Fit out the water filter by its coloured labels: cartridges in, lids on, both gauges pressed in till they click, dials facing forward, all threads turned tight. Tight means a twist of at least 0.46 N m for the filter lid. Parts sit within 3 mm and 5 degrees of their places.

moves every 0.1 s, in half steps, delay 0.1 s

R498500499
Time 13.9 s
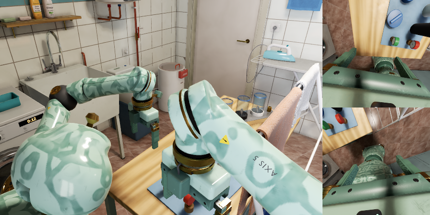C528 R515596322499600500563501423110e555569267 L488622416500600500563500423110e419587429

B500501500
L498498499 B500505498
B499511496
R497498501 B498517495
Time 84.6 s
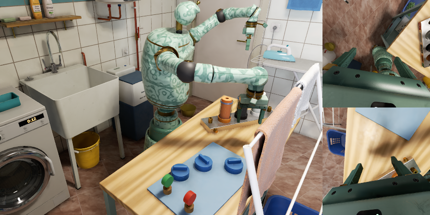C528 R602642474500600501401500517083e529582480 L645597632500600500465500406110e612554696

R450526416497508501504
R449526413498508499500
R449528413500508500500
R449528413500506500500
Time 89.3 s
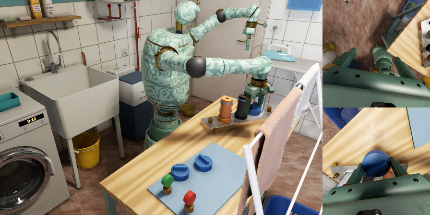C528 R613635494500600500414500450072e541578485 L646597632500600500465500406110e612554696

R553468588500466500500
R553470588500466500500
R552476590501466498500
R552484590501466498500
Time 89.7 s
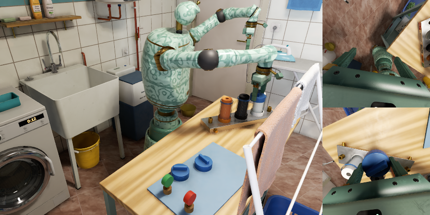C528 R625629513499600500429499429072e555573495 L646597632500600500465500406110e612554696

R551492587500468500500
R540500570500474500500
R527506546501482498500
R515504525501490498500
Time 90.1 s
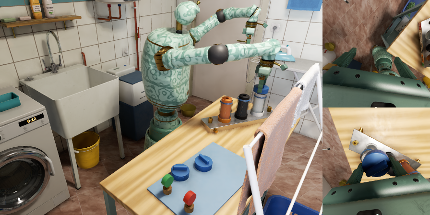C528 R636627531499600500448499415072e567572508 L646597633500600500465500406110e612554696

R507502512
R502500505500498500500
R499500502
hold
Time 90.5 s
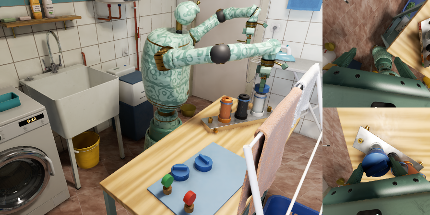C528 R638628535500600500452500412072e570572511 L646597632500600500465500406110e612554696

hold
hold
hold
R498512499
R499526497
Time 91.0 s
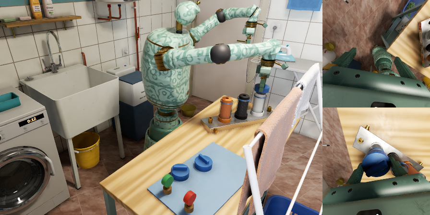C528 R638628535500600500452500412072e570573511 L646597632500600500465500406110e612554696

R499530497
R500526500
R499520502
R499514502501508498500
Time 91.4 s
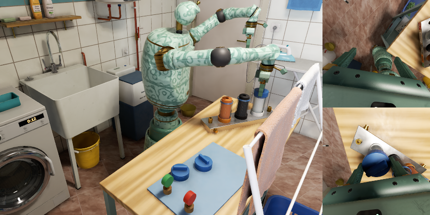C528 R638635535499600500452500412072e570576510 L646597632500600500465500406110e612554696

R498508499501546498500
R498506499500586500500
R498506499500606500500
R498506499500612500500
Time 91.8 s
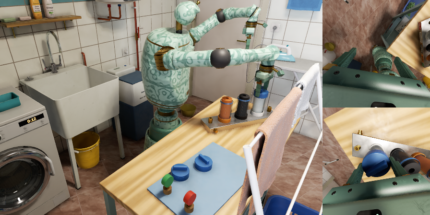C528 R638635535500600500426500433072e570577510 L645597633500600500465500406110e612554696

R498506499500612500500
R498506499500610500500
R498506499500610500500
R498506499500612500500
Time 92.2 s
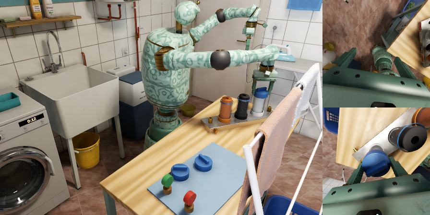C528 R638635535500600500402500520072e570579509 L645597632500600500465500406110e612554696

R498506499500612500500
R498506499500610500500
R498506499501610498500
R498506499501610498500e501526494
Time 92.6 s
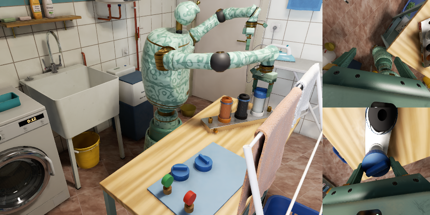C528 R638635535500600500449500586072e570581509 L645597632500600500465500406110e612554696

R498506499501612498500
R500506500501612498500
R500506500500612500500
R500506500501610498500
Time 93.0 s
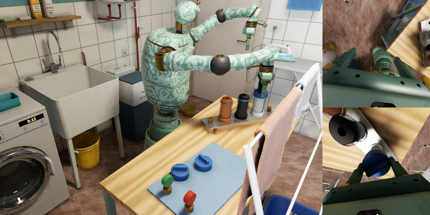C528 R638635535500600500530500595072e571585508 L645597632500600500465500406110e612554696

R500506500501610498500
R500506500501610498500
R500506500501610498500
R500506500501612498500
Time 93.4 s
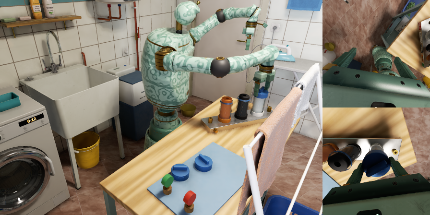C528 R638636535500600500591500542072e571588508 L645597632500600500465500406110e612554696

R501506498501612498500
R501504498501610498500
R501504498501612498500e501530503
R501504498501612498500
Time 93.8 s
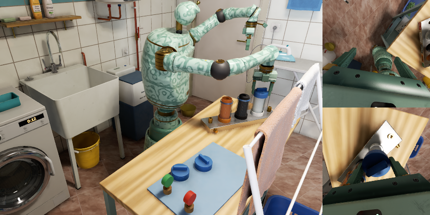C528 R638636535500600500592500461072e571591509 L645597633500600500465500406110e612554696

R501504498501612498500e500512500
R501504498501604498500
R501504498500578500500
R501504498498548499500
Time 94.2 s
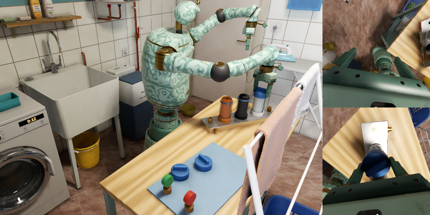C528 R638636535499600500538500407072e572594510 L645597633500600500465500406110e612554696

R501504498499524497500
hold
hold
R501504498498500499513
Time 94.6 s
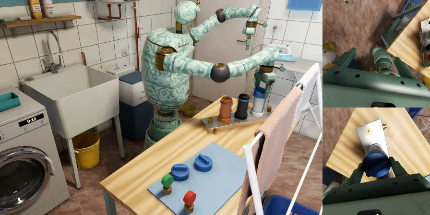C528 R638636535499600500523500403072e572595510 L645597632500600500465500406110e612554696

hold
R500502500
hold
R497498501501494498500
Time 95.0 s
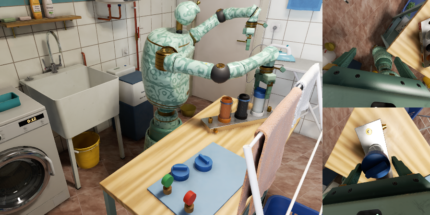C528 R638637534499600499523499403085e572595510 L646597632500600500465500406110e612554696

R497498501500454500500
R499498502500412500500
R500498500500394500500
R498500499500392500500
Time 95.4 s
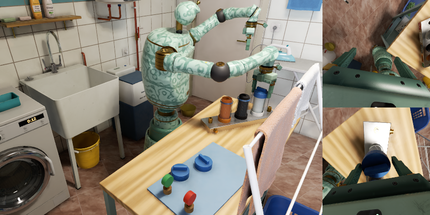C528 R638636535500600500563500422085e572594509 L646597632500600500465500406110e612554696

R498498499500390500500
R497498501500392500500
R497498501500390500500
R498498499498390499500
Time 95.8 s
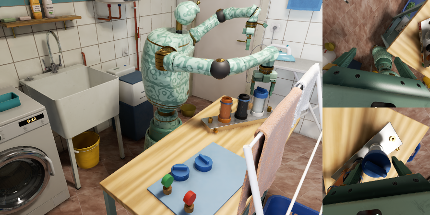C528 R638636535500600500600500494085e571589508 L646597632500600500465500406110e612554696

R498500499498390499500
R500500500500390500500e500490500
R500498500499392502500
R500498500500390500500
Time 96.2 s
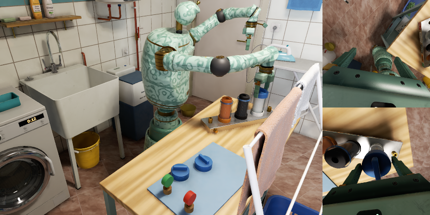C528 R638636534501600500578500562085e570586508 L645597632500600500465500406110e612554696

R497498501500390500500
R497498501500390500500
R500498500500392500500
R500500500500392500500
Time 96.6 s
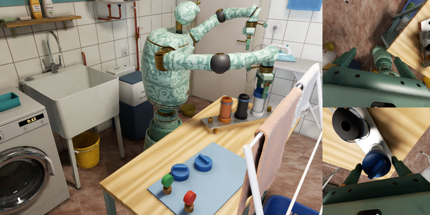C528 R638636535500600500496500600085e570583508 L645597632500600500465500406110e612554696

R498498499500390500500
R497498501500390500500
R499498502500392500500
R500498500500392500500
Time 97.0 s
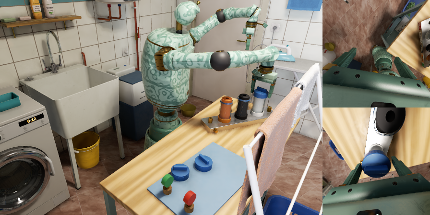C528 R638636535500600500423500564085e570580509 L646597632500600500465500406110e612554696

R498498499500390500500
R498500499500390500500
R500498500500390500500e499496502
R499498502500390500500
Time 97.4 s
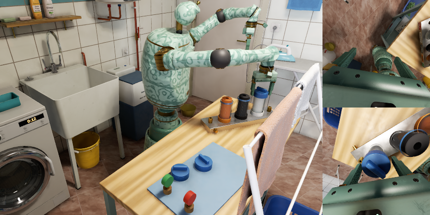C528 R638636534500600500400500497085e570577509 L646597632500600500465500406110e612554696

R499500502500390500500
R497500501500396500500
R498498499500422500500
R500498500500452500500
